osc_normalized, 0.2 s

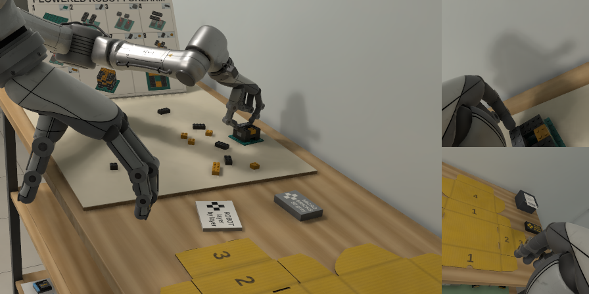R 491 -401 280, 0 0 -100, 100 0 0, 104, tips 9 -10 133, 25 112 135, 7 113 135, -11 113 131. L 697 472 43, 6 -5 -100, -76 -65 -1, 26, tips 15 -20 122, 17 -76 124, 7 -48 69, -11 -46 61. Base. Camera 619 -997 598, 2 92 -39, 100 2 8

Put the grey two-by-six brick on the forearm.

[-0.001, -0.003, -0.001, 0.000, 0.000, 0.000, -1.00, 0.000, 0.000, 0.000, 0.000, 0.000, 0.000, 0.000, 0.000, 0.000, 0.000, 0.000, 0.000, 0.000, -0.002, -0.006, 0.000, 0.000, 0.000, 0.80, 0.000, 0.000, 0.000, 0.000, 0.000, 0.000, 0.000, 0.000, -0.007, 0.000, 0.000, 0.000, 0.000, 0.000, 0.000]
